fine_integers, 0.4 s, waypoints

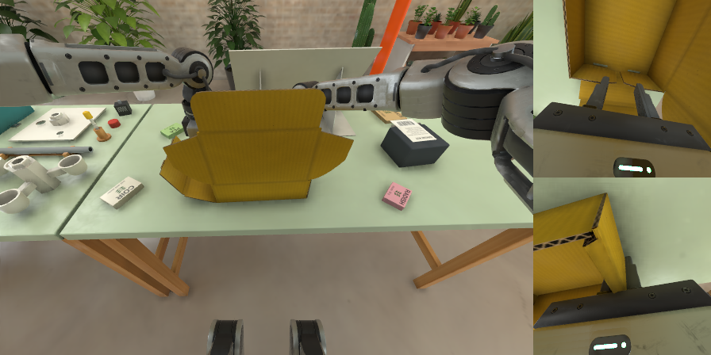R 491 -97 19, -29 -3 -96, 7 -100 1, 12. L 486 133 86, -9 -2 -100, -99 -6 9, 45. Base. Head 0 48. Camera 114 -1 426, 67 0 -74, 0 -100 0
49064,-9688,1892,30898,1044,-4522,1220,48572,13267,8598,22333,-21062,-774,4503,0,0,0,15,8369

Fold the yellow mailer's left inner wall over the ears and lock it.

48718,-9537,1366,30764,1052,-5467,1520,48585,13721,7086,22345,-20963,-1114,4700,-10,14,5,3,8368
